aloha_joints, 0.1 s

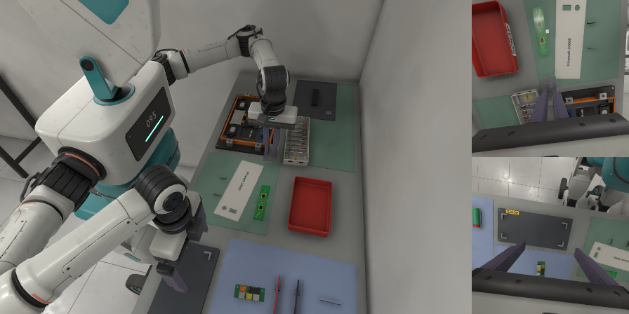R joints 133 63 -111 124 -65 94 -123, 343 -262 907, 1 0 -100, -3 100 0, 128. L joints 98 35 -84 102 -81 98 -20, 441 133 861, 0 0 -100, -100 -3 0, 13. Torso joints 210. Base. Camera 545 -468 1519, -23 62 -75, 96 28 -6
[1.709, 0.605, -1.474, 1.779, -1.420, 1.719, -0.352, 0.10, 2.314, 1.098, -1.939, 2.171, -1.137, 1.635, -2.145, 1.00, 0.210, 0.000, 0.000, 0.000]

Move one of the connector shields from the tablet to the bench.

[1.670, 0.516, -1.498, 1.726, -1.467, 1.672, -0.324, 0.00, 2.315, 1.098, -1.939, 2.171, -1.136, 1.635, -2.145, 1.00, 0.209, 0.000, 0.000, 0.000]
